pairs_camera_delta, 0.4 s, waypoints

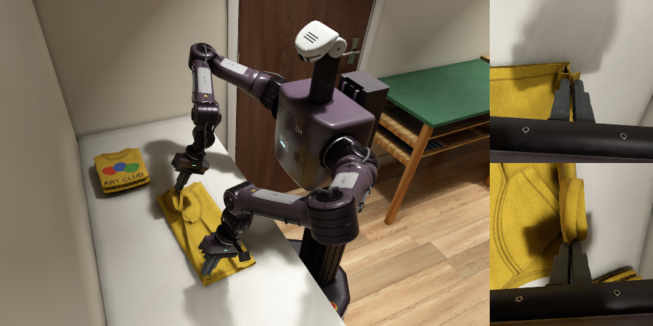R -229 82 1242, -45 82 35, -75 -13 -65, 2. L -113 317 1049, -45 82 36, -75 -13 -65, 4. Base. Camera 1753, 3 -78 -62

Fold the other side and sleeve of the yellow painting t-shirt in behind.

R: position x=+24 y=+15 z=+31 rotation rx=-2.3 ry=-2.9 rz=+3.5 grip=-2 | L: position x=+6 y=+4 z=+8 rotation rx=-2.7 ry=-2.9 rz=+3.7 grip=-3 | base forward=-1 left=+0 turn_left=+0.0
